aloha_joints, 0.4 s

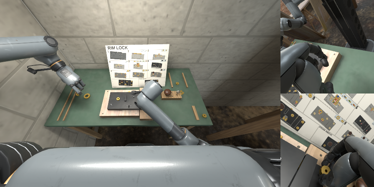R joints 6 13 -45 121 -17 -93 51, 466 -54 928, 2 -1 -100, 99 -11 2, 16, tips 17 27 124, 25 61 125, 6 59 125, -14 42 56. L joints 99 90 -114 101 143 -79 -114, 439 354 1008, 0 0 -100, 56 83 0, 20, tips 17 -21 107, 26 -72 109, 6 -43 74, -13 -40 66. Torso joints 711. Base. Camera 121 -1 1453, 55 -1 -84, -1 -100 0
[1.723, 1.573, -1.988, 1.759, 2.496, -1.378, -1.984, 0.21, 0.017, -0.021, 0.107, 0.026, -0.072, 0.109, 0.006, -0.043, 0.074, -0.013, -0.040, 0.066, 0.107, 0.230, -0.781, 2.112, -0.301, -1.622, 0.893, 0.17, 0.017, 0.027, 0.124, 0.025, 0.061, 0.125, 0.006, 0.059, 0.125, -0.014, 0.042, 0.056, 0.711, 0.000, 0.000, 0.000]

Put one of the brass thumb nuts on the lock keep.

[1.723, 1.573, -1.988, 1.759, 2.496, -1.378, -1.984, 0.22, 0.017, -0.021, 0.107, 0.026, -0.072, 0.109, 0.006, -0.043, 0.075, -0.013, -0.041, 0.066, 0.091, 0.229, -0.765, 2.105, -0.283, -1.601, 0.900, 0.01, 0.019, 0.044, 0.120, 0.024, 0.054, 0.123, 0.006, 0.052, 0.122, -0.013, 0.041, 0.057, 0.711, 0.000, 0.000, 0.000]
